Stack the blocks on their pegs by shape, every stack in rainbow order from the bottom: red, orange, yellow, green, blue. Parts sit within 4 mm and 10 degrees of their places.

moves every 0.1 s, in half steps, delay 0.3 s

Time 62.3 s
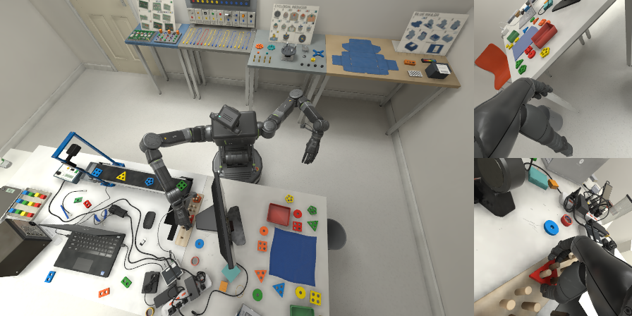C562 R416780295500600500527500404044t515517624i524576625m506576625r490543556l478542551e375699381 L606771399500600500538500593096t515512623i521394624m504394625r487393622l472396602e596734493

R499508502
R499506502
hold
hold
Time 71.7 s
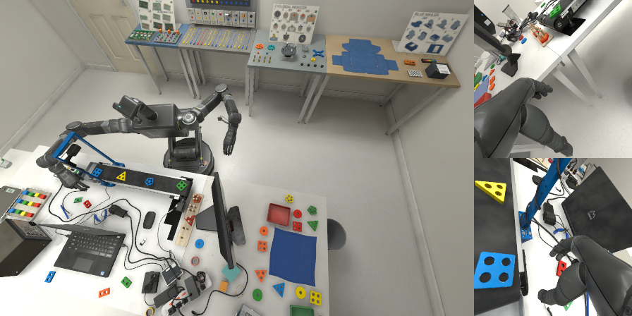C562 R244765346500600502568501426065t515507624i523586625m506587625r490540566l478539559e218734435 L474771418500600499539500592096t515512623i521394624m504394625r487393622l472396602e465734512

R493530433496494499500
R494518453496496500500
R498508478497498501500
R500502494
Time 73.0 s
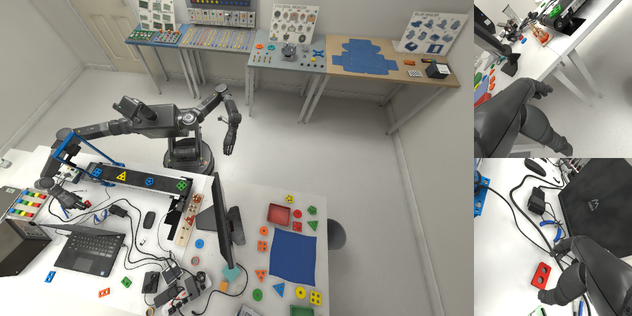C562 R242780324500600500573500432065t515507624i523586625m506587625r490540566l478539559e225726415 L474771418500600500539500592096t515512623i521394624m504394625r487393622l472396602e465734512

R501510503
R501506503
hold
hold
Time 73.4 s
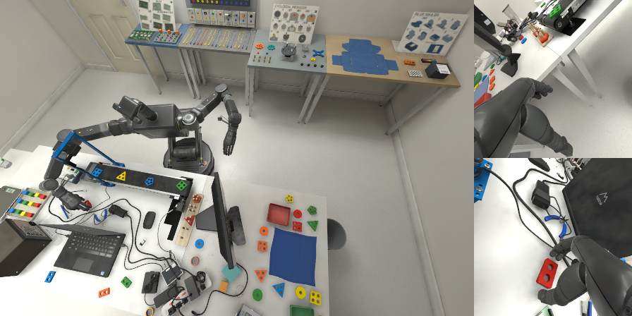C562 R242785324500600500574500433065t515507624i523586625m506587625r490540566l478539559e225728414 L474771418500600500539500592096t515512623i521394624m504394625r487393622l472396602e465734512

hold
Rt500506500i500494500m500494500
Rt500511500i500489500m500489500
Rt500512500i500488500m500488500
Rt500510500i500495500m500493500
Rt500502500i500499500m500500499
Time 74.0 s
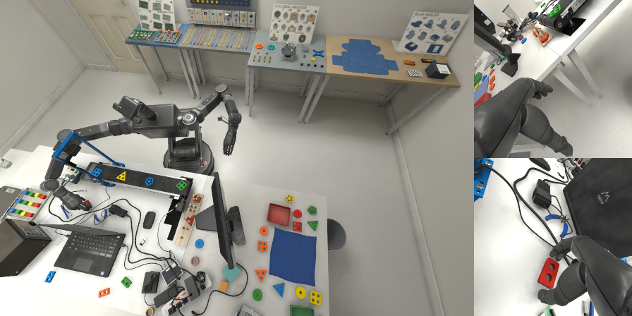C562 R242785324500600500574500433058t515510624i523583625m506583625r490540566l478539559e225728414 L474771418500600500539500592096t515512623i521394624m504394625r487393622l472396602e465734512

Rt501509499i500497500m500497499r500500498l501501499
Rt501515498i500494499m500494498r500500497l501501497
Rt501516498i499492499m500493499r500500497
Rt501517497i499490498m500490498r500500497l501500497
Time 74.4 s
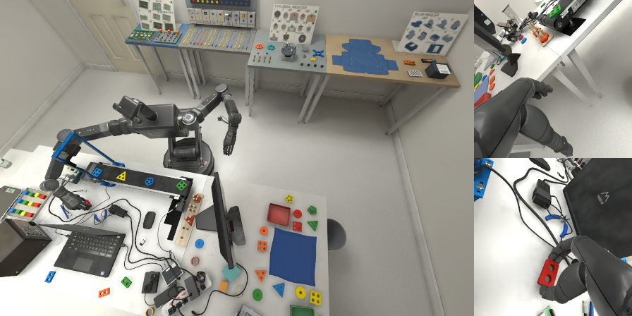C562 R242785325500600500574500433049t515514625i524578626m506578625r490540566l479539559e225728414 L474771418500600500539500592096t515512623i521394624m504394625r487393622l472396602e465734512

Rr500500497
Rr500500497l500500498
Rr500500497l500500498
hold
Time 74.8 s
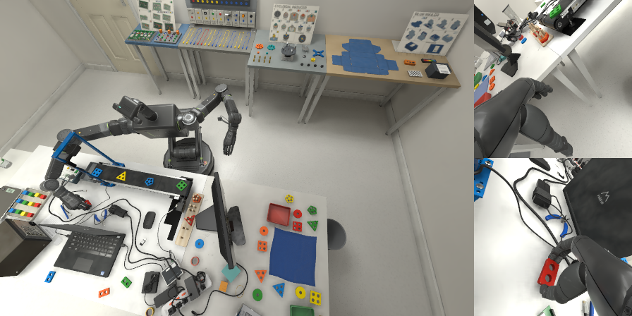C562 R242785324500600500574500433047t515515624i523577625m506577625r490540562l479540555e225728414 L474771418500600500539500592096t515512623i521394624m504394625r487393622l472396602e465734512

Rm500492498r500501497l500501498
R502496501
hold
Rr500501499l500501499
hold
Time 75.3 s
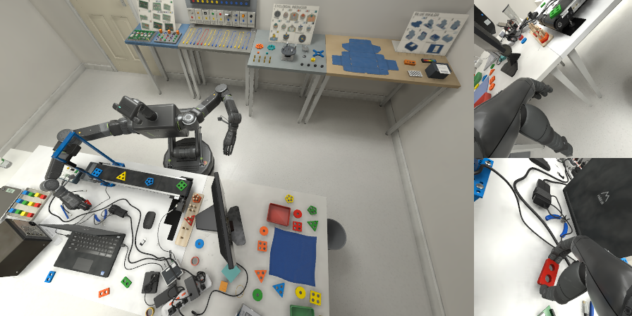C562 R242785324500600500574500433047t515515624i523577625m506577625r490541558l479540552e225728414 L474771418500600500539500592096t515512623i521394624m504394625r487393622l472396602e465734512

hold
R499484502r499501499
R501464503499500497500
R500436504499502497500
R502416507500504500500
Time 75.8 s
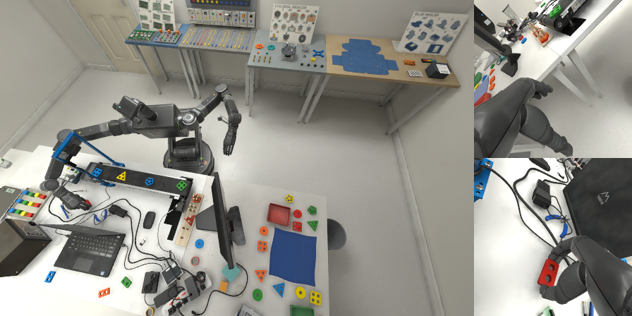C562 R242783324500600500574500433047t515515624i524577625m507577625r490542556l478541551e225728415 L474771418500600500539500592096t515512623i521394624m504394625r487393622l472396602e465734512

R503406510499504502500
R503410510500504500500
R502428507500504500500
R502448505
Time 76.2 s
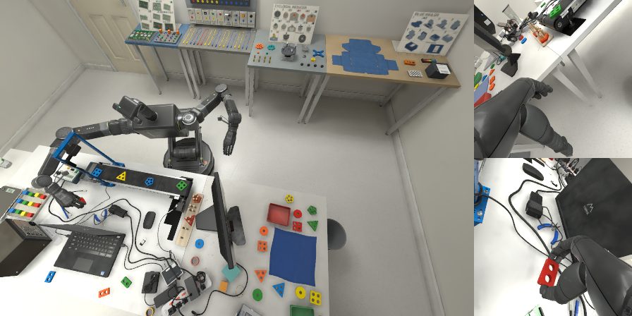C562 R242768326500600499572499431047t515515624i524577625m507577625r490542556l478541551e225723417 L474771418500600500539500592096t515512623i521394624m504394625r487393622l472396602e465734512

R500474504502502501500
R499490502
hold
hold
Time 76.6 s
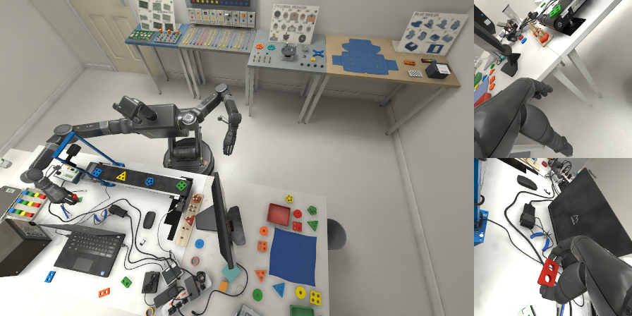C562 R242757327500600499571499429047t515515624i524577625m507577625r490542556l478541551e225720418 L474771418500600500539500592096t515512623i521394624m504394625r487393622l472396602e465734512

hold
B496504497
B490511492
B483519485
B477526480
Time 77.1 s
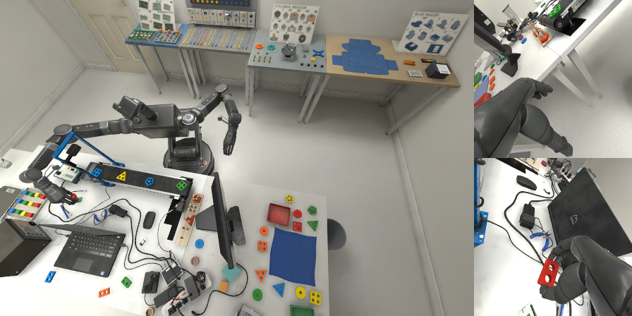C562 R242757327500600500571500429047t515515624i524577625m507577625r490542556l478541551e226720418 L474771418500600500539500592096t515512623i521394624m504394625r487393622l472396602e466734513

B470533475
B465539470
B462544467
B459548464
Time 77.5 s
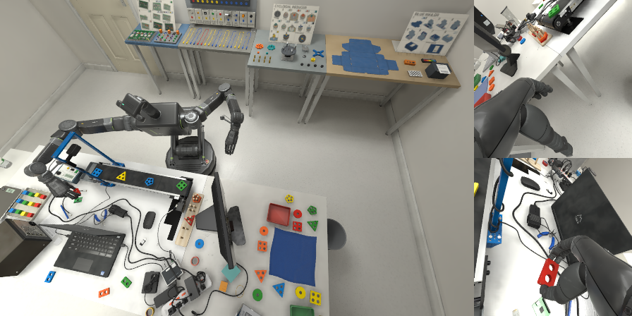C562 R244757344501600500566500425047t515515624i524577625m507577625r490542556l478541551e233720436 L481771421500600500544500590096t515512623i521394624m504394625r487393622l472396602e478734516

B456550462
B455552460
B455552461
B457550463
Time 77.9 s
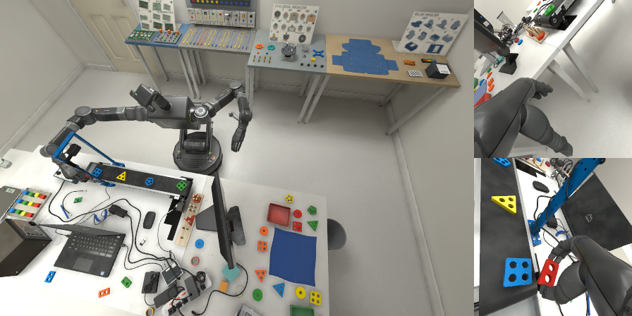C562 R250757370500600500559500420047t515515624i524577625m507577625r490542556l478541551e249720466 L493771425500600500552500585096t515512623i521394624m504394625r487393622l472396602e501734521

B460547465
B462543467
B466538471
B472532475
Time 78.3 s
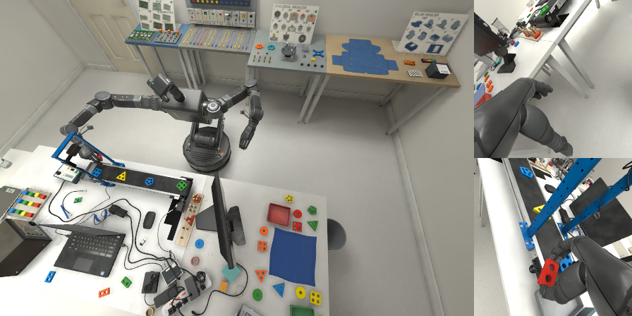C562 R260757402500600500550499413047t515515624i524577625m507577625r490542556l478541551e270720497 L508771430500600499561501579096t515512623i521394624m504394625r487393622l472396602e527734523

B478526480
B484518486
B490510492
B496506501
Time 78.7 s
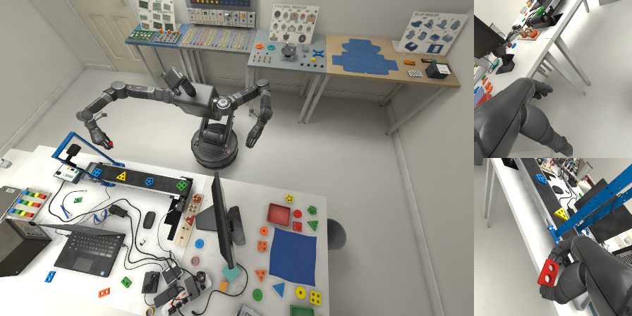C562 R270756425500600499542499409047t515515624i524577625m507577625r490542556l478541551e286720517 L519771431500600499568501573096t515512623i521394624m504394625r487393622l472396602e544734522

B496513516
B493528534
B490541548
B488546555
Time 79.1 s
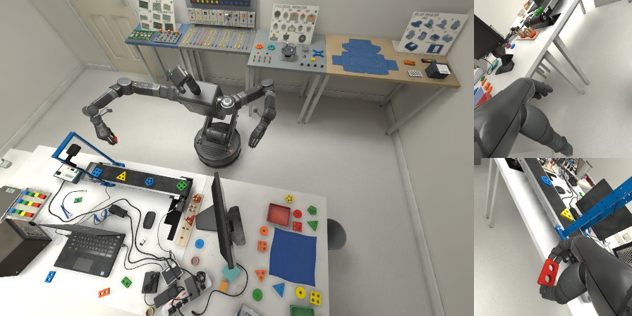C562 R275758427501600500542499409047t515515624i524577625m507577625r490542556l478541551e292720518 L524770433501600499568500573096t515512623i521394624m504394625r487393622l472396602e549734524

Rt502517497i500492499m499492498r500501500 B488543551
B491533539
B496516519
B502501509
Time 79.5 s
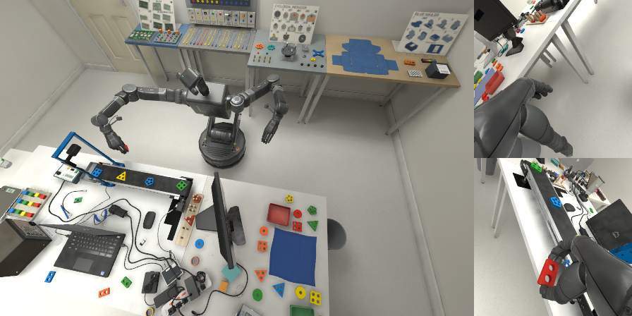C562 R313756404500600500555500417047t515515624i524577625m506577625r490542556l478541551e313720496 L559771447499600500556501583096t515512623i521394624m504394625r487393622l472396602e567734541

B508492514
B515488527
B522485540
B528483551
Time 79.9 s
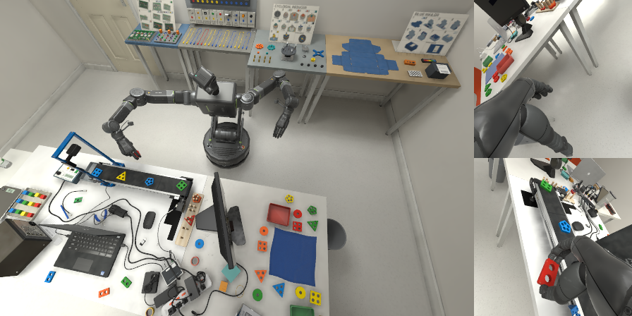C562 R320757398500600500559500419047t516515624i524577625m506577625r490543556l478541551e318720488 L564771452500600499553501585096t515512623i521394624m504394625r487393622l472396602e569734547

B533480561
B537477568
B540475573
B542474577
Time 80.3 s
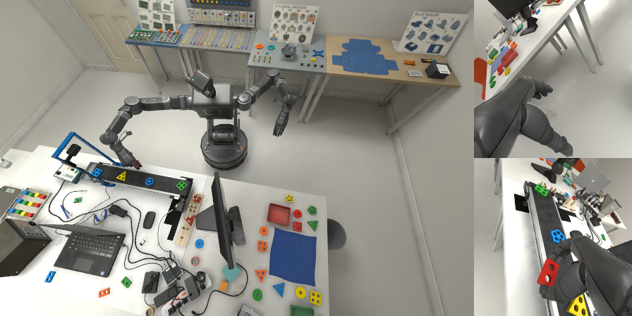C562 R331757372500600500569499427047t516515624i524577625m506577625r490543556l478541551e317720458 L566771457500600499541501591096t515512623i521394624m504394625r487393622l472396602e557734552

B542474577
B541474576
B539476572
B537477568
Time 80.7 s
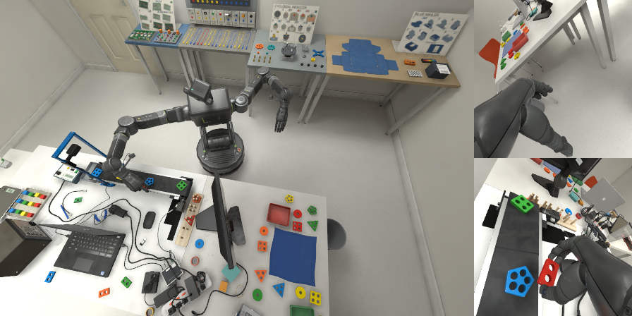C562 R355757332501600500583500444047t516515624i524577625m506577625r490543556l478541551e323720412 L566771467500600499520500598096t515512623i521394624m504394625r487393622l472396602e536734558

B532480559
B527482551
B521486539
B515490528
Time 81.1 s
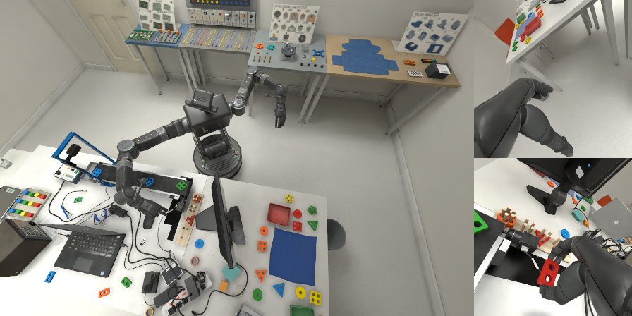C562 R387757300500600500593500463047t516515624i524577625m506577625r490543556l478541551e338720373 L564771476500600500499500600096t515512623i521394624m504394625r487393622l472396602e517734559

B507495514
hold
hold
hold
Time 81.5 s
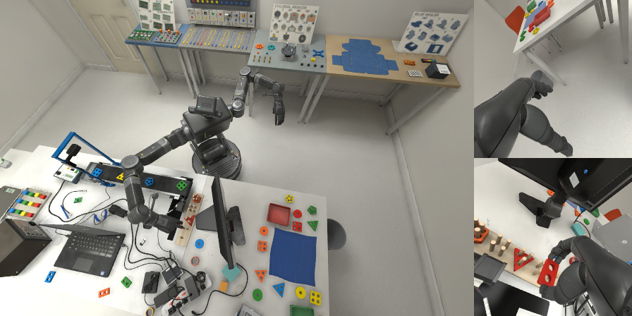C562 R406757286500600500596500473047t516515624i524577625m506577625r490543556l478541551e347720357 L563771480500600500488500599096t515512623i521394624m504394625r487393622l472396602e508734558

hold
hold
Rt500517497i499491499m500492498
hold
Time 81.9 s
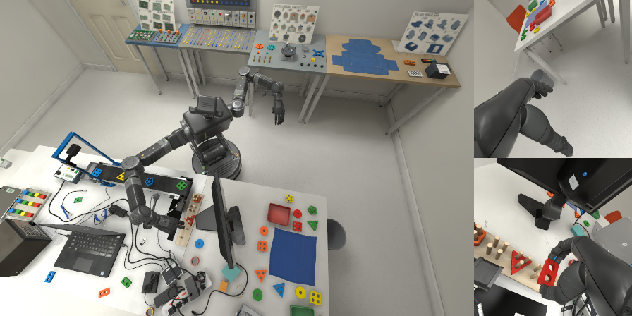C562 R406757287500600500596500473047t516515624i524577625m506577625r490543556l478541551e347720357 L563771481500600500488501599096t515512623i521394624m504394625r487393622l472396602e509734558

hold
R507510498
R515524495
R520538493499498502500
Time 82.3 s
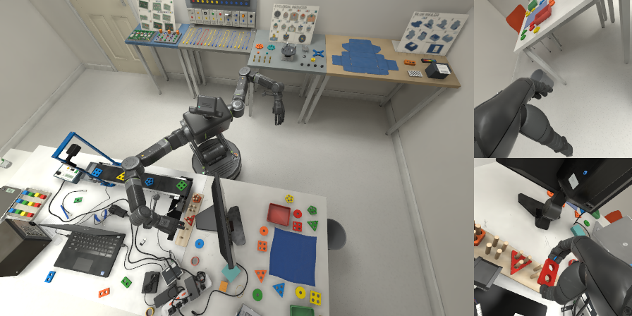C562 R406757287500600500596500473047t515515624i524577625m506577625r490543556l478541551e347720357 L563771480500600500488500599096t515512623i521394624m504394625r487393622l472396602e509734558

R518542492
R515534495500498500500
R510524497
R505512498
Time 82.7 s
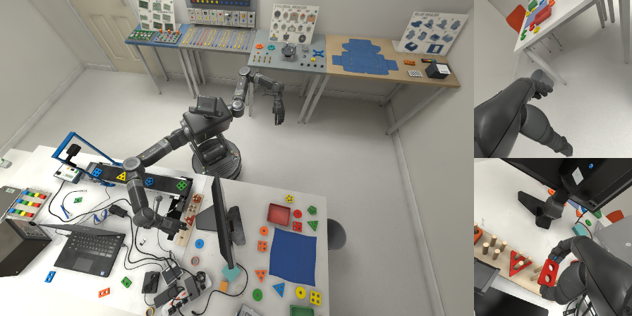C562 R409763285499600500597500474047t515515624i524577625m506577625r490543556l478541551e349721355 L563771480500600500488500599096t515512623i521394624m504394625r487393622l472396602e509734558

hold
hold
hold
R499498502
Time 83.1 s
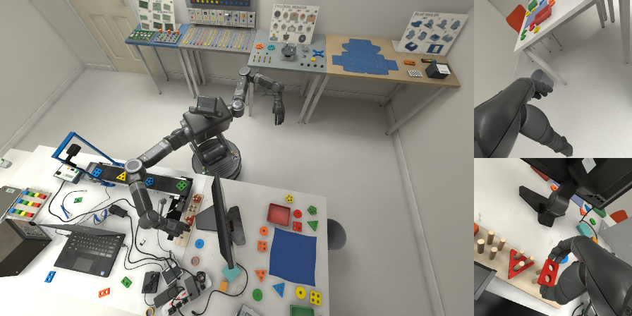C562 R411768284500600500597500475047t515515624i524577625m506577625r490543556l478541551e350722354 L563771480500600500488500599096t515512623i521394624m504394625r487393622l472396602e509734558

R501500503499504497500
R501504503
R501506503500502500500
R501508503
R499508502
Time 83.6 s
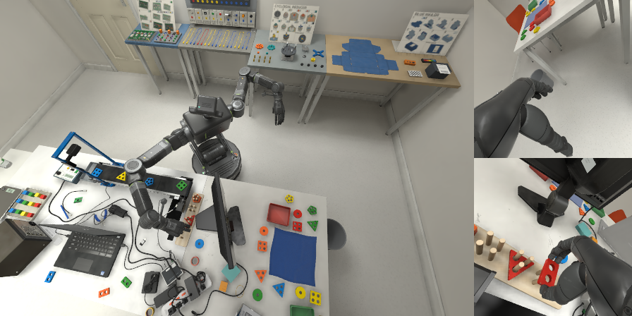C562 R411769284501600500596499473047t515515624i524577625m506577625r490543556l478541551e349722355 L563771480500600500488500599096t515512623i521394624m504394625r487393622l472396602e509734558

R499510502
R500510500
R500508500
R499508502
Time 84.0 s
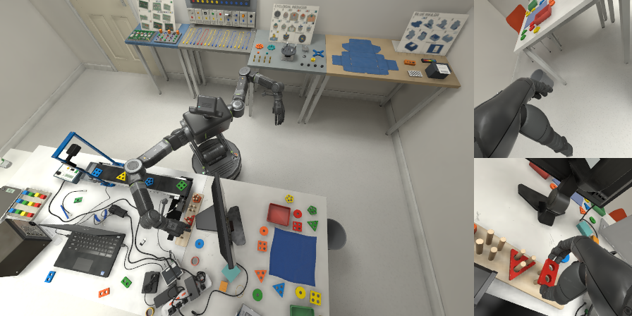C562 R411771285500600500596500473047t515515624i524577625m506577625r490543556l478541551e349723355 L563771480500600500488500599096t515512623i521394624m504394625r487393622l472396602e509734558

R499508502
R499508502
R500508500
R499510502
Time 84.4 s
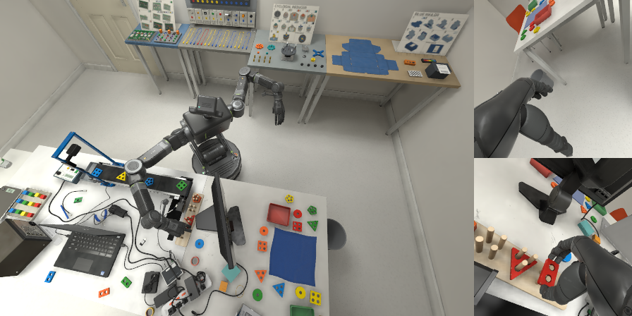C562 R411773284500600500596500473047t515515624i524577625m506577625r490543556l478541551e349723355 L563771480500600500488500599096t515512623i521394624m504394625r487393622l472396602e509734558

R499508502
R499508502
R500508500
R500508500
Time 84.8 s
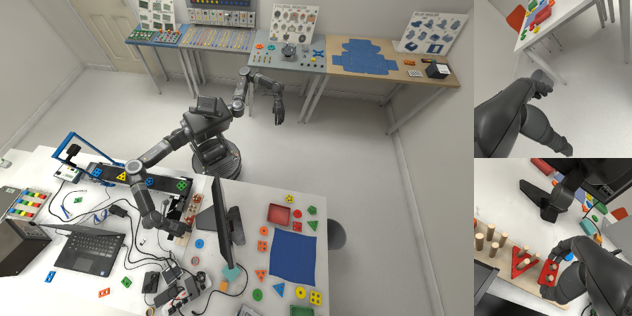C562 R411776284500600500596500473047t515515624i524577625m506577625r490543556l478541551e349724355 L563771480500600500488500599096t515512623i521394624m504394625r487393622l472396602e509734558

R499508502
R499508502
R499508502
R500508500
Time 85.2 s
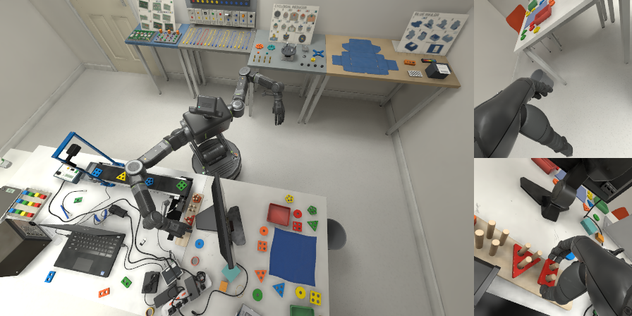C562 R411778284500600500596500473047t515515624i524577625m506577625r490543556l478541551e349725355 L563771480500600500488500599096t515512623i521394624m504394625r487393622l472396602e509734558

R499510502t502517498
R501508503
R501508503
R500508500
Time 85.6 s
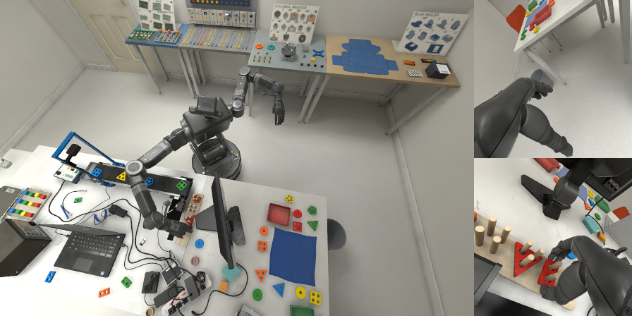C562 R411780284500600500596500473047t515515624i524577625m506577625r490543556l478541551e349725354 L563771480500600500488500599096t515512623i521394624m504394625r487393622l472396602e509734558

R500506500
hold
hold
R499498502
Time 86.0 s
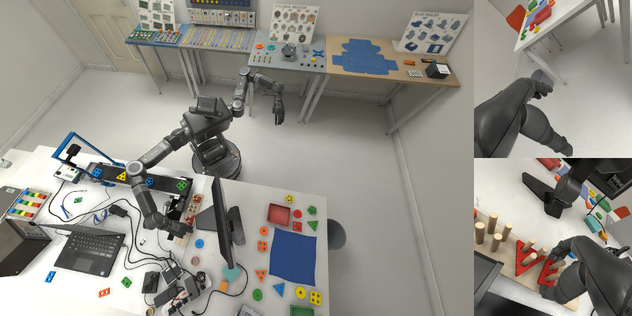C562 R411783284500600500596500473047t516514624i524577625m506577625r490543556l478541551e349726354 L563771480500600500488500599096t515512623i521394624m504394625r487393622l472396602e509734558

hold
Rt500509499i499496499m500496499
Rt499500500i500499500m500499500
Rt500499500i500501500m500501500
Rt500499500i500502500m500502500
R499496502t500499500i500503500m500503500
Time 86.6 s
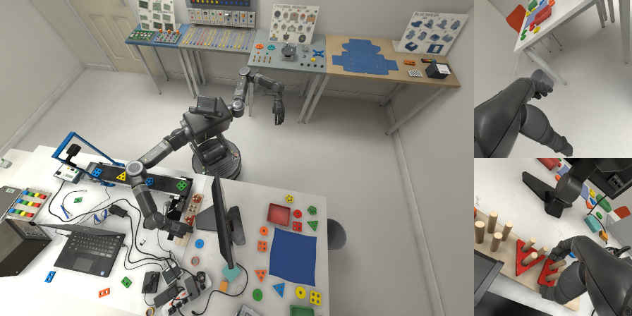C562 R411783284500600500596500473049t515513624i524577625m506577625r490543556l478541551e349726354 L563771480500600500488500599096t515512623i521394624m504394625r487393622l472396602e509734558

Rt500498500i500503500m500503500
R499490502i500503500
R499480502t500499500m500502500r500500503l500499504
R500462500r500500504l500499503
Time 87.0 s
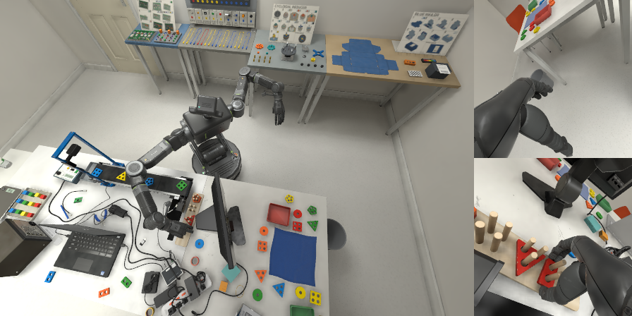C562 R411782284500600500596500473054t515511624i524580625m506581625r490543556l478541551e349726354 L563771480500600500488500599096t515512623i521394624m504394625r487393622l472396602e509734558

R502440501r500499504l501498506
R507430511500502500500t500501500r500497504l501499504
R515430529500508500500r500497504l500500503
R525440548500516500500r500498503l500500502
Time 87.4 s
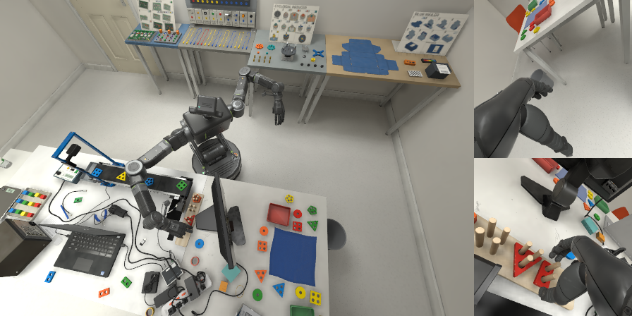C562 R411775284501600500596499473057t515510624i524582625m506582625r490543560l478540555e349724355 L563771480500600500488500599096t515512623i521394624m504394625r487393622l472396602e509734558

R532452561500524500500r500500502
R537462565500528500500r500500502
R538468564500526500500r500501502l501500501
R532476557502520501500
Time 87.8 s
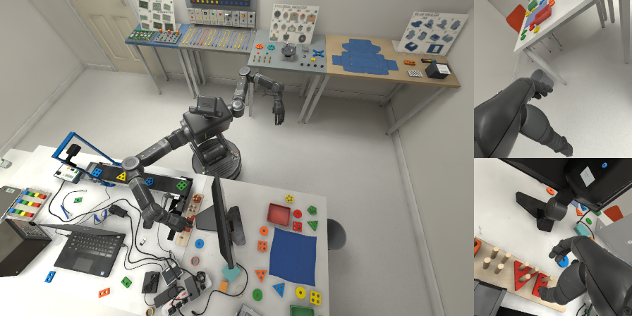C562 R417762295500600499591499460056t515511624i524582625m506582625r490540565l478539559e344721360 L563771480500600500488500599096t515512623i521394624m504394625r487393622l472396602e509734558

R522482543502512501500
R513490527500508500500
R507496511
hold
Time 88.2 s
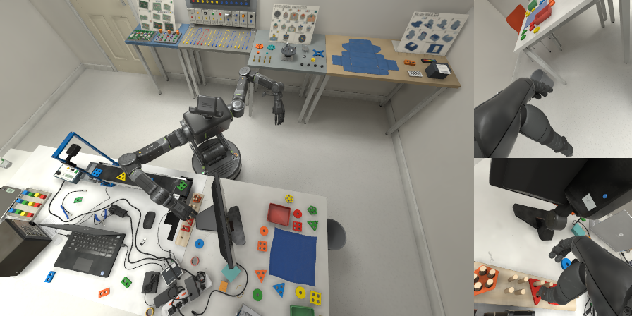C562 R423757305500600500586500449056t515511624i524582625m506582625r490540566l479539560e341720363 L563771481500600500488500599096t515512623i521394624m504394625r487393622l472396602e509734558

R500498500
hold
B499503499
B496510497
B493520493
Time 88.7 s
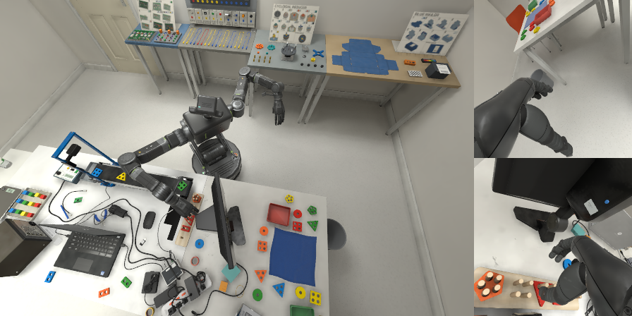C562 R424757306500600499585500447056t515511624i524582625m506582625r490540566l479539560e340720363 L563771480500600500488500599096t515512623i521394624m504394625r487393622l472396602e509734558

R502494505500500500500 B489531490
B486542487
B483550484
B481556482
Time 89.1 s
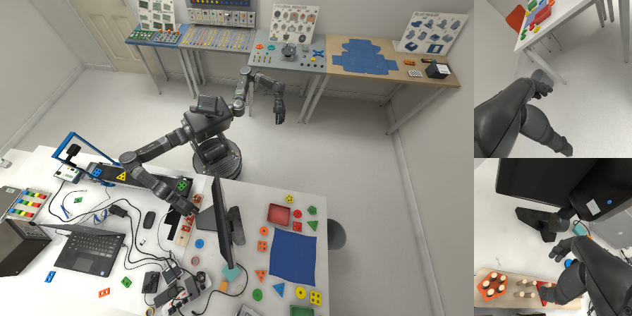C562 R425757311500600500584500446056t515511624i524582625m506582625r490540566l479539560e344719371 L567770483501600500490500599096t515512623i521394624m504394625r487393622l472396602e515734563

B479560480
B479562479
B479562479
B480560480
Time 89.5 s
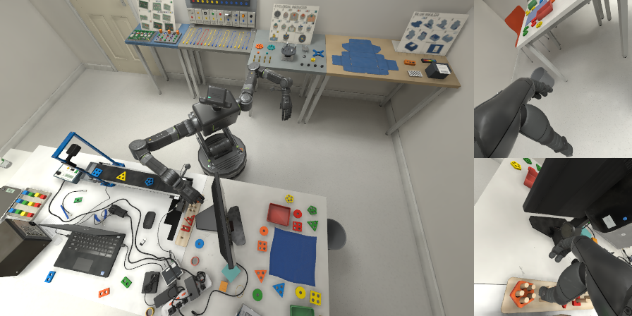C562 R432757330500600500581500442056t515511624i524582625m506582625r490540566l479539560e354719395 L582771495500600500494500600096t515512623i521394624m504394625r487393622l472396602e536734577

B481556482
B482552483
B485543486
B488534489
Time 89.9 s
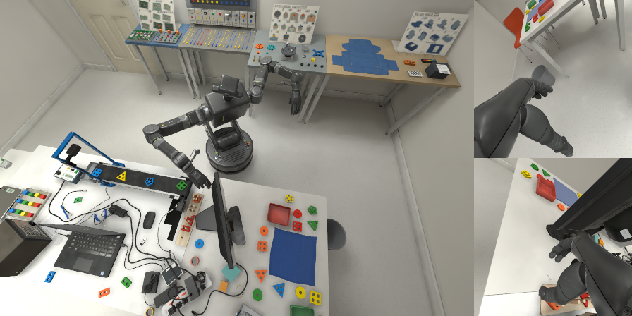C562 R442757351500600500578500437056t515511624i524582625m506582625r490540566l479539560e368720421 L602771507500600499501501600096t515512623i521394624m504394625r487393622l472396602e560734592

B492524492
B496513495
R499500497 B500505500
B506507503
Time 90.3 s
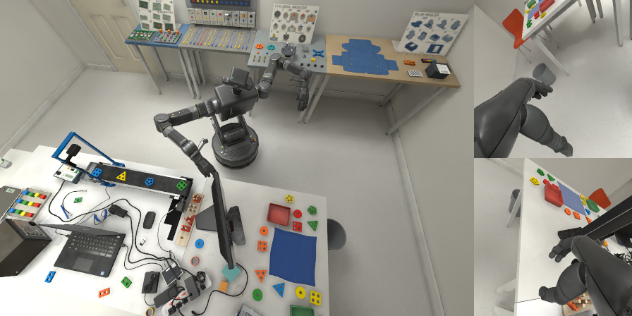C562 R449757365500600499575500434056t515511624i524582625m506582625r490540566l479539560e376720436 L615771514500600499505501600096t515512623i521394624m504394625r487393622l472396602e575734600

B513514505
B519523507
B525531510
B530537512
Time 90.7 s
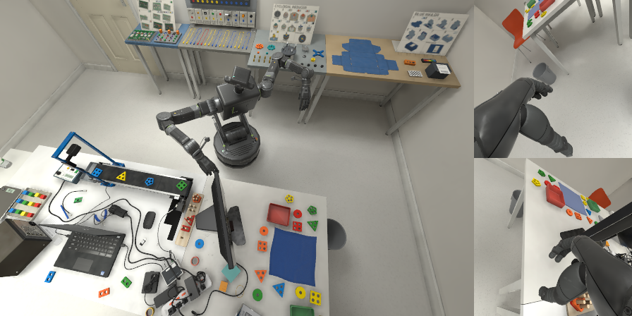C562 R452757366501600500575499434056t515511624i524582625m506582625r490540566l479539560e381720435 L618770515501600499505500600096t515512623i521394624m504394625r487393622l472396602e579734600

B534543514
B538547516
B541551517
B543553518
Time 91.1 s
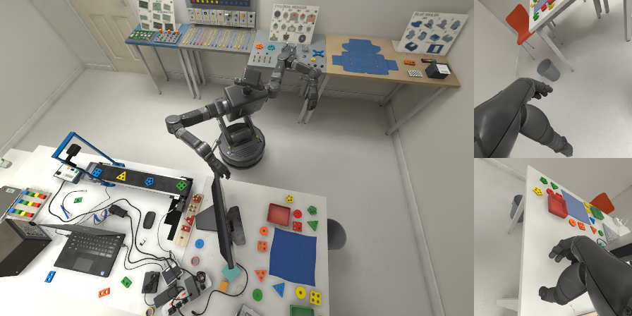C562 R475757360500600500577499436056t515511624i524582625m506582625r490540566l479539560e403719425 L636771514500600499501501600096t515512623i521394624m504394625r487393622l472396602e595734597

B542553517
B542552517
B541550517
B538547516
